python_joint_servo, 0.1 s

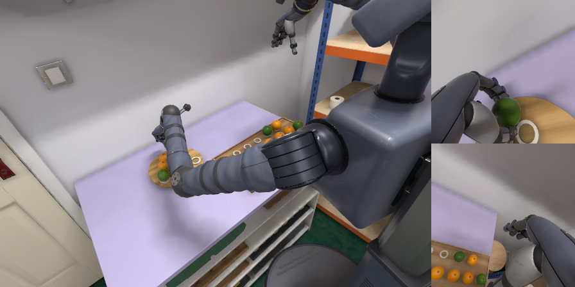R joints 118 27 -76 99 -96 101 -109, 500 -60 453, 0 0 -100, 100 0 0, 96, tips 15 -12 123, 21 106 124, 4 106 125, -13 107 122, -28 104 102. L joints 47 38 -29 72 26 -76 38, 675 419 86, -1 -1 -100, -88 -48 1, 42, tips 15 -18 124, 24 -75 126, 6 -75 125, -10 -42 56, -22 -42 51. Torso joints 661. Base. Camera -197 464 706, 75 -23 -62, -38 -92 -11
right.servo_j([2.063, 0.464, -1.320, 1.725, -1.682, 1.770, -1.909])
right.gripper.move(0.096)
right.move_thumb(0.015, -0.012, 0.123)
right.move_index(0.021, 0.106, 0.124)
right.move_middle(0.004, 0.106, 0.125)
right.move_ring(-0.013, 0.107, 0.122)
right.move_little(-0.028, 0.104, 0.102)
left.servo_j([0.828, 0.669, -0.500, 1.259, 0.457, -1.331, 0.667])
left.gripper.move(0.042)
left.move_thumb(0.015, -0.018, 0.124)
left.move_index(0.024, -0.075, 0.126)
left.move_middle(0.006, -0.075, 0.125)
left.move_ring(-0.010, -0.042, 0.056)
left.move_little(-0.022, -0.042, 0.051)
torso.move(0.661)
base.move(0.000, 0.000, 0.000)

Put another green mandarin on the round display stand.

right.servo_j([2.063, 0.465, -1.319, 1.726, -1.681, 1.771, -1.908])
left.servo_j([0.879, 0.631, -0.507, 1.132, 0.391, -1.301, 0.708])
left.gripper.move(0.027)
left.move_thumb(0.015, -0.035, 0.121)
left.move_index(0.023, -0.066, 0.124)
left.move_middle(0.006, -0.065, 0.123)
left.move_little(-0.021, -0.042, 0.051)
